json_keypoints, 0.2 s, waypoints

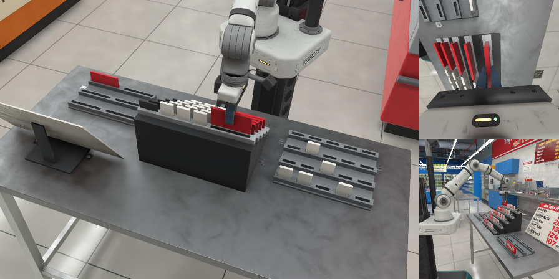R 619 297 228, 1 0 -100, 94 34 0, 7. Base. Camera 1303 768 957, -56 -44 -70, -64 77 3
{"arm": {"points": [618.2, 297.5, 347.7, 606.0, 292.5, 227.7, 631.8, 301.8, 227.8]}, "base": [0.0, 0.0, 0.000]}

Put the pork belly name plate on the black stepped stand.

{"arm": {"points": [618.1, 297.5, 339.8, 609.4, 293.7, 219.7, 628.5, 300.6, 219.8]}, "base": [-0.1, 0.0, 0.000]}
